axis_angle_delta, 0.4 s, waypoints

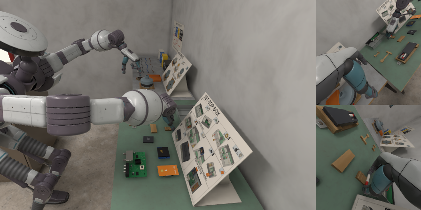R 894 20 21, 42 5 -91, -11 99 1, 25, tips 21 25 153, 22 87 155, 9 54 88. L 624 379 203, 0 0 -100, -97 26 0, 68, tips 21 2 153, 21 -118 154, 9 -54 92. Camera 765 -861 655, 4 87 -49, 100 -1 5

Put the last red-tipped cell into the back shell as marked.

right position: 0.0 0.0 0.3; rotation: -0.98 0.21 -0.04 0.5; gripper: 1.0; thumb: 0.0 0.3 0.0; index: 0.1 -0.3 0.0; middle: 0.0 0.0 -0.1
left position: 0.0 0.0 0.0; gripper: 6.8; index: 0.0 0.0 0.0; middle: 0.0 0.0 -0.1
